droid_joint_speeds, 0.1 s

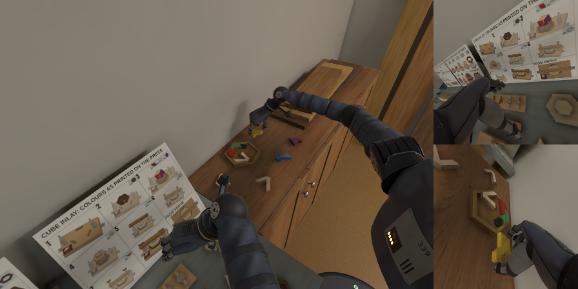R joints -21 73 31 69 99 -64 -68, 424 -683 886, 11 -20 -97, 87 49 0, 40, tips 15 9 124, 15 84 126, 6 45 63, -10 43 56, -22 42 51. L joints 106 18 -95 88 70 -78 73, 610 7 1055, 0 0 -100, -100 0 0, 96, tips 15 12 123, 21 -106 124, 4 -106 125, -13 -107 122, -28 -104 102. Torso joints 658. Camera 472 272 1651, 13 -74 -66, -99 -10 -8

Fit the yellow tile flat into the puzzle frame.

[1.10, 0.22, -1.31, -0.41, 0.63, -0.48, -1.17, 0.75, 0.000, 0.000, 0.000, 0.000, 0.000, 0.000, 0.000, 0.000, 0.000, 0.000, 0.000, 0.000, 0.000, 0.000, 0.000, 0.00, 0.00, 0.00, 0.01, 0.00, 0.00, 0.01, 0.00, 0.000, 0.000, 0.000, 0.000, 0.000, 0.000, 0.000, 0.000, 0.000, 0.000, 0.000, 0.000, 0.000, 0.000, 0.000, 0.001]
